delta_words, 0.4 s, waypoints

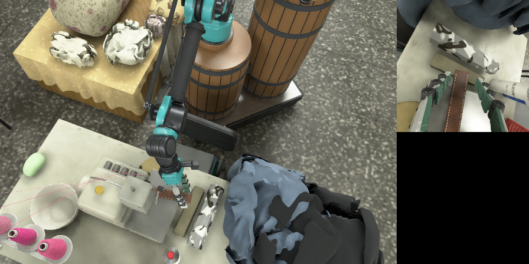R -11 1120 261, 30 86 -42, -19 -37 -91, 59. Camera 1223, 3 91 42, 100 -3 0

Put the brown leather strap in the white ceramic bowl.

R left 1 down 11 near 3 tipaway 0 close 40
